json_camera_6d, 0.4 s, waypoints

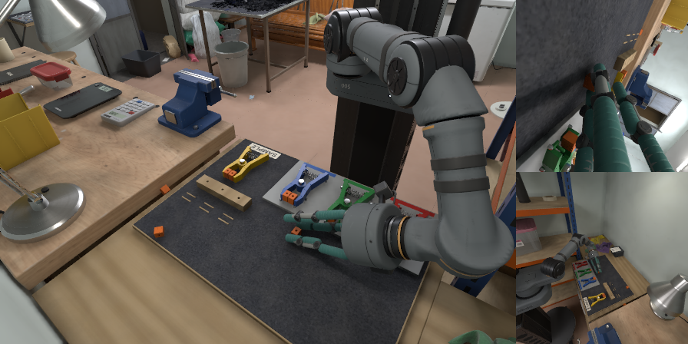R 75 110 620, -66 6 75, -75 5 -66, 30. Base. Camera 529, -7 -76 -65
{"arm": {"position": [0.075, 0.110, 0.620], "rotation": [0.079, 0.997, -0.017, -0.751, 0.048, -0.659], "gripper": 0.030}, "base": [0.000, 0.000, 0.000]}

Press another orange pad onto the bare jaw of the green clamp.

{"arm": {"position": [0.074, 0.099, 0.609], "rotation": [0.200, 0.979, -0.023, -0.763, 0.141, -0.630], "gripper": 0.030}, "base": [0.000, 0.000, 0.000]}
